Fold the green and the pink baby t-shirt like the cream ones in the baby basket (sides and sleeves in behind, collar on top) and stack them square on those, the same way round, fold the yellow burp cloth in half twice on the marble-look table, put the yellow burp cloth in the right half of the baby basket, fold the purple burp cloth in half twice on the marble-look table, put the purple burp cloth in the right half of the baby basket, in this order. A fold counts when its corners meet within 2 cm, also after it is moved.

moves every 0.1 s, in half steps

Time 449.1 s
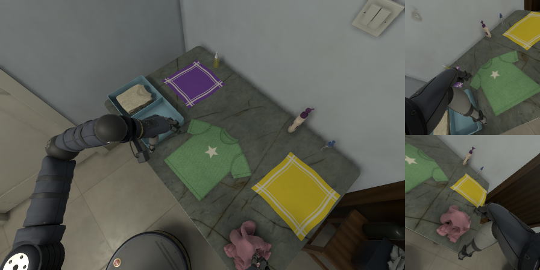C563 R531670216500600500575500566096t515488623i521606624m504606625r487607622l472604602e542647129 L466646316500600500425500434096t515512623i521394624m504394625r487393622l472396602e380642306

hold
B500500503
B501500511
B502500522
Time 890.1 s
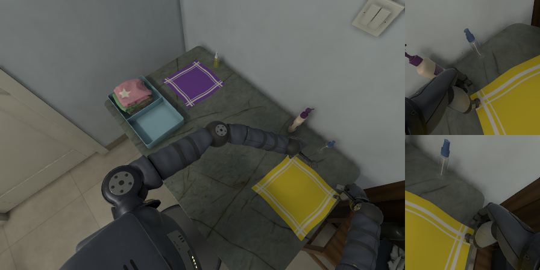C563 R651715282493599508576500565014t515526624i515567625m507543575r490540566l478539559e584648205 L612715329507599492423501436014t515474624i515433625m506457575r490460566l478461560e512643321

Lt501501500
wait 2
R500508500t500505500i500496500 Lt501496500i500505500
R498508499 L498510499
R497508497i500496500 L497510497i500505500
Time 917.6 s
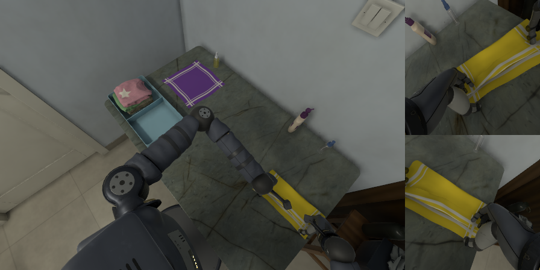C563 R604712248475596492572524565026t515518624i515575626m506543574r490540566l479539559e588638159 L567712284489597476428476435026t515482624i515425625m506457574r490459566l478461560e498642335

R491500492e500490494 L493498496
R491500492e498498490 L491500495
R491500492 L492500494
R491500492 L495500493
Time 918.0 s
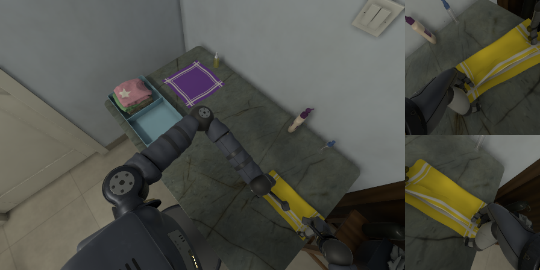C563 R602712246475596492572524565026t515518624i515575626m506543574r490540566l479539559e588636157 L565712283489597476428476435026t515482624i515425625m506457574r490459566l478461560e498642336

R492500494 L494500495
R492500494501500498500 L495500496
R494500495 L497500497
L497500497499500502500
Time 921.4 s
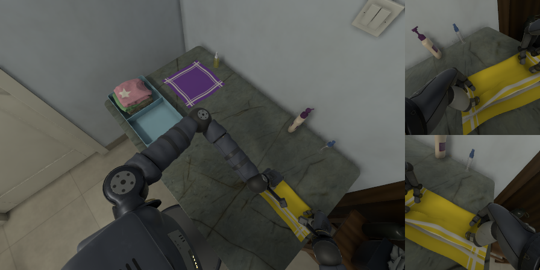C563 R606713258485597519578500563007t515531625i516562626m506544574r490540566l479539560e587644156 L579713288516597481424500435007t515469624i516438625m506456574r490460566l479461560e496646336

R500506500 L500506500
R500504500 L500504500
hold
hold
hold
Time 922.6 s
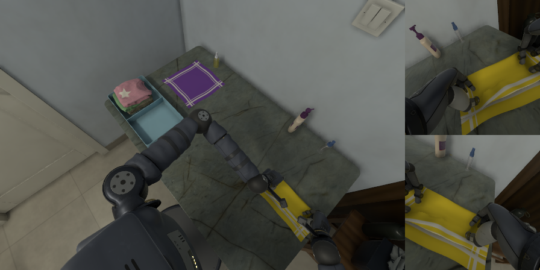C563 R606715258485597519578500563007t515531624i516562626m506544574r490540566l479539560e587644156 L579715288515597481424499436006t515469624i516438625m506456574r490460566l479461560e496647336

R500502500
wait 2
Rt500496500i499504500 Lt500506500i499495500
R498502499t500486500i499512500 L498506499t500516500i499487500
R497504497t500478499i500517500 L495504496t500523500i499484500
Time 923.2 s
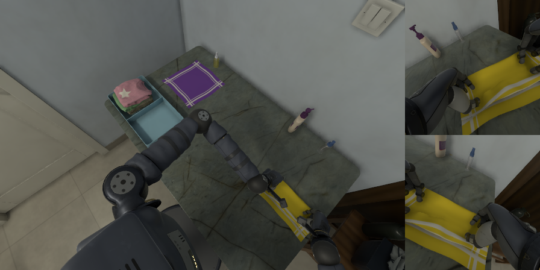C563 R606715258485597519578500563016t515525624i515568626m506544574r490540566l479539560e587644156 L579715288515597481424499436016t516475624i515431625m506456574r490460566l479461560e496647336

R495502496t500478499i500516500 L494504495t500523500i500486500
R494502495t499483498i500512499 L494504495t500519499i500489500
R495502496t499490499i499509499 L494504495i500494500
R495502496t500496500i500501500 L495504496t499508499
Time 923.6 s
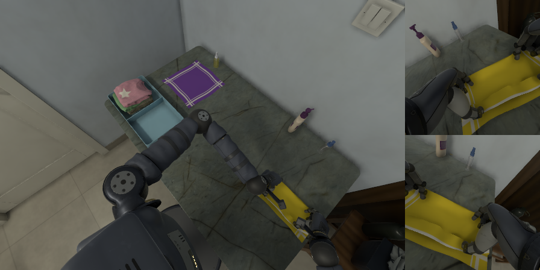C563 R605715257485597519578500563042t515506623i515583625m506544574r490540566l479539560e587645155 L577715286515597481424499436042t516495623i515420625m506456574r490460566l479461560e496647336

R495502496t500509501i500490500m500500499r500501498l500500499 L495504496t499495501i500505500r500500499l500500499
R495504496t500518500i501482498m500500497r500500497l501500497 L495504496t500483501i501514499m500500497r500500497l500500497
R495504496t501521499i502481497r500500497 L495504496t501477499i502520497l501500497
R495504496t500516499i501487498m500500497r500500497l501501497 L495504496m500500497r500500497
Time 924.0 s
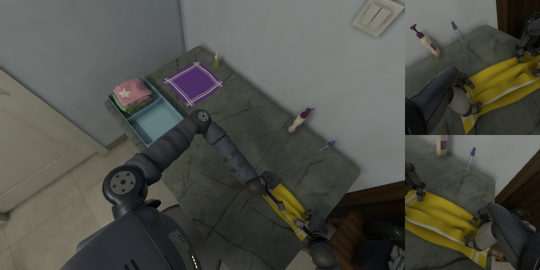C563 R603715256485597519578500563016t516523623i517564623m506544571r490540563l479539557e586645154 L576715286515597481424500436018t516479623i517435623m506456571r490460564l479461557e496648336

R495504496t499508500i500495500m500500497r500500497 L495504496t500488498i501509498m500500497r500500497l501499497
R495504496t499502500m500500497r500500497l500500498 L495502496t499496500i499502500m500500497r500500497
Ri499500501m500500497r500500497l500500498 L497502497t498514502i498482503m500500502r500500502l500500502
Rt499498501m500500497l500500498 Lt498518502m500500502r500501503l500501502
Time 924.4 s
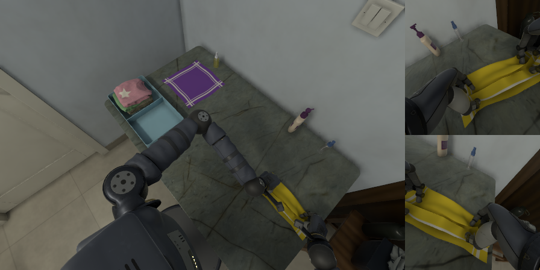C563 R603715255485597519578500563010t516529623i516562624m506544568r490540560l479540554e586645153 L576715285515597481424500436019t516478624i516431625m506457570r490460563l479460557e496648336

Ri500501501m500501498r500501499l500501499 Lt498519502i499485502m500500502
Ri500501501m500500501r499501501 Lt499512500i500491500m500500503r500500502l500500502
Rm500500502l500500502 Li499493500l500500502
Rm500500503r500500503 Lt499506500
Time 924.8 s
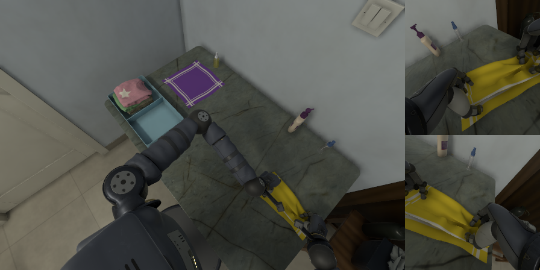C563 R603715255485597519578500563010t516528623i516562624m506544568r490541560l478541555e586645153 L576715285515597481424500436037t515490624i515420625m506457573r490460565l479461559e496648336

Rm500500503l500499503 Lt499504500m500500501r500499501
R500506500m500500503r500500502 Lt499502500
Rr500500502 Lt499501500
R500504500t499498501i499501501m500500502 Lt499500500
R500502500l501500501 L500502500t499499500i500499500
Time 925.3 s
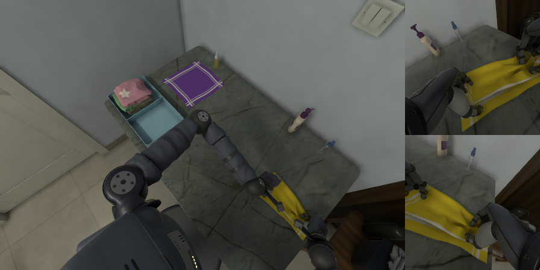C563 R603715255485597519578500563010t516528624i516562625m506544571r490540563l478540557e586645153 L576715285515597481424500436037t515490624i515419625m506457574r491460566l479461559e496648336

R500498500r500500501 L499498502
R500494500t499500500i500499500m500500501 L502492501t499498500
R500486500 L502486501t500498500i500501500
R500480500 L500480500t501497500i500502500
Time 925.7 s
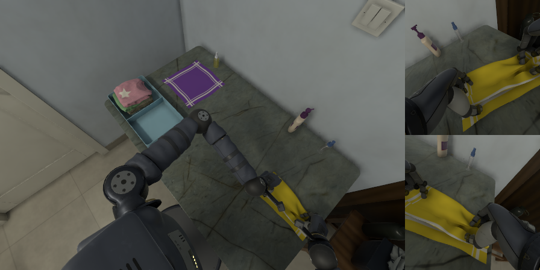C563 R603713255485597519578500563011t515527624i516562625m506543572r490540564l479540558e586644153 L576713285515597481424499436036t514488624i515418625m506457574r491460566l479461559e496647336

R500476500i500505500m500500502r500500502l500500501 L499476502
R500474500t500491500i500514500 L500474500
R502476501t500487500i500514500 L500478500t500499500i500501500
R500484500i499512500l500499501 L500484500
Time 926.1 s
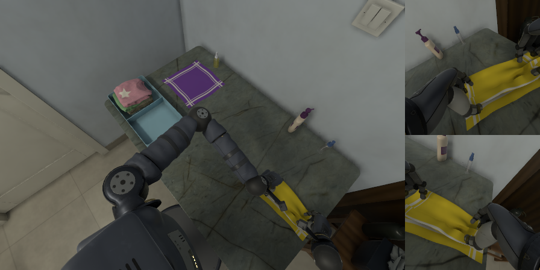C563 R603708255485597519578500563023t515520624i516573625m506543574r490540566l479540559e586642152 L576708285515597481424499436033t515486624i515420625m506457574r491460566l479461559e496645337

R500490500 L500490500
hold
L500498500
Ri500501500
hold
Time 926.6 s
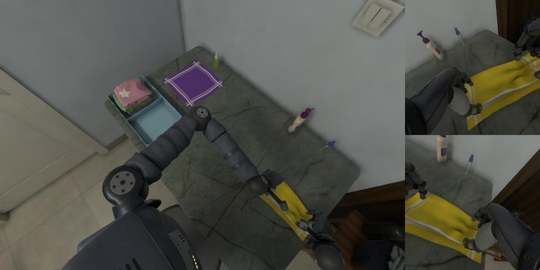C563 R603707255485597519578500563032t515514624i515579625m506543574r490540566l479539560e586641152 L576707285515597481424500436032t515486624i515421625m506457574r491460566l479461559e496644337

Rt500501500i501500500 L500500503t500493500i500507500
R501500498i500499500 L503500505t500499500i500502500
R505500497 L505500510t501493499i501507499m500500499r500500499l500500499
R510500495498500499500 L507502514503498500500t500496500i500505500m500500501r499500500l500500501e503490500
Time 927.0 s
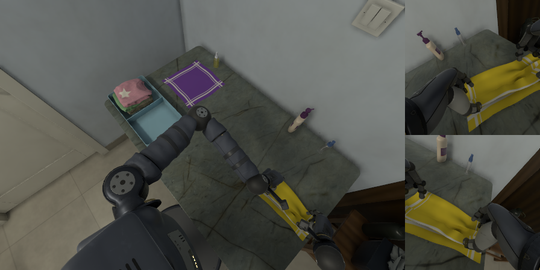C563 R603707255485597519578500563031t515515624i515578625m506543574r490540566l479539560e586641152 L576707286515597481424499435027t515482624i515425625m506457574r491459566l479461559e495644337

R510500495 L511502517i500504500e503490500
R511502493498500499500 L513502519502500501500t500497500i500503500m500500501l500500501
R512504495498500499500 L512502520t500496500i500503500
R511504496498500499500 L510502519502498501500t500495499i500506499m500500499r500500499l501500499
